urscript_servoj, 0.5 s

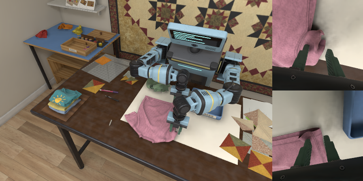R joints 126 14 -83 111 -92 95 -89, 426 10 36, 15 3 -99, -10 100 1, 29. L joints 130 9 -94 58 -83 90 -127, 639 66 38, 5 0 -100, -8 100 -1, 38. Torso joints 348. Base. Camera 1265 152 900, -65 -35 -68, -46 89 -1
servoj([2.1915, 0.2411, -1.4555, 1.9287, -1.6121, 1.6593, -1.5546]) # right
rq_move(189) # right
servoj([2.2727, 0.1648, -1.6483, 1.0161, -1.4474, 1.5750, -2.2096]) # left
rq_move(167) # left
set_torso([0.348])
set_base([0.000, 0.000, 0.0000])

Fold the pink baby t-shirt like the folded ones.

servoj([2.1661, 0.2362, -1.4896, 1.9536, -1.6452, 1.6514, -1.5203]) # right
servoj([2.2388, 0.1874, -1.6586, 1.0675, -1.4669, 1.5379, -2.2022]) # left
